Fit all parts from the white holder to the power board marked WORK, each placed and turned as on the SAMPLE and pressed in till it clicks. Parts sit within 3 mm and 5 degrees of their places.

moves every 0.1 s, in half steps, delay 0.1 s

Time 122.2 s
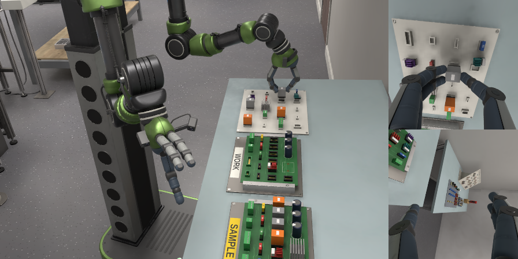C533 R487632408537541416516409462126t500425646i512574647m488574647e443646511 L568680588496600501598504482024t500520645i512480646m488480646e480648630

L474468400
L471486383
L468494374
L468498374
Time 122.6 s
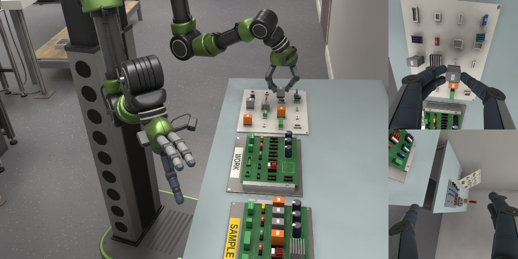C533 R487632408537541416516409462126t500425646i512574647m488574647e443646511 L564674573496600501598504482024t500520645i512480646m488480646e485648625

L466500374
L468500376
L468500376
L468500376
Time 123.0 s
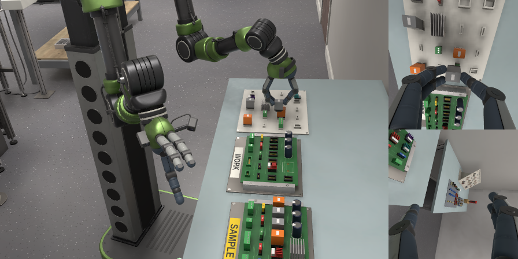C533 R487632408537541416516409462126t500425646i512574647m488574647e443646511 L559674551496600501598504482024t500520645i512480646m488480646e491646616

L468500376
L468500376
L469502380
L472506397
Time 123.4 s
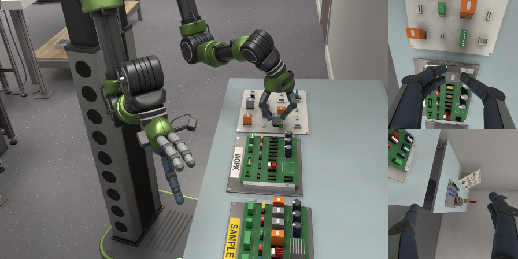C533 R487632408537541416516409462126t500425646i512574647m488574647e443646511 L553674529496600501598504482024t500520645i512480646m488480646e495642603

L478512419
L486514453
L493514480
L498508498
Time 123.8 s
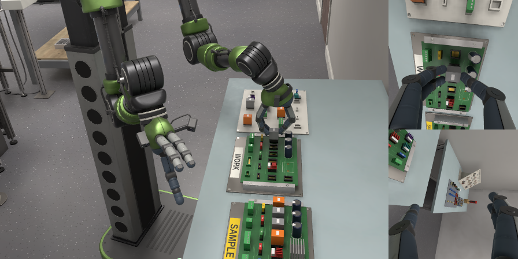C533 R487632408537541416516409462126t500425646i512574647m488574647e443646511 L549676513496600501598505482024t500520645i512480646m488480646e497638592

hold
hold
hold
L500504502498500502500t500490497i500509498m500508498
